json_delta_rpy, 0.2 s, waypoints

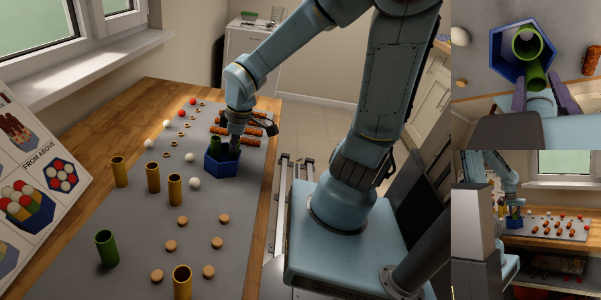R 373 -2 93, 2 -1 -100, 0 -100 1, 34. Base. Camera 290 569 495, 15 -80 -59, -97 -24 8

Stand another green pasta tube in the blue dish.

{"arm": {"position": {"x": 0.0, "y": -0.2, "z": -0.3}, "rotation": {"roll": -0.1, "pitch": 0.1, "yaw": -0.1}, "grip": 0.50}}
